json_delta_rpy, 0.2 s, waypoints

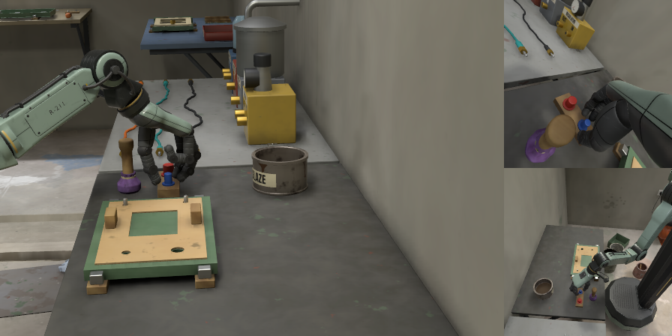R 533 352 41, 0 0 -100, 88 47 0, 31, tips 19 31 148, 31 81 150, 8 81 149, -13 48 80. Camera 645 -1110 517, 4 95 -31, 100 -4 -2

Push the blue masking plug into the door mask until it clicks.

{"arm": {"position": {"x": -0.1, "y": -0.1, "z": 0.2}, "grip": 0.20, "thumb": {"thumb_x": 0.0, "thumb_y": 4.0, "thumb_z": 0.0}, "index": {"index_x": 0.0, "index_y": -5.1, "index_z": 0.0}, "middle": {"middle_x": 0.0, "middle_y": -4.0, "middle_z": 0.0}, "ring": {"ring_x": 0.4, "ring_y": -0.4, "ring_z": 0.1}}}
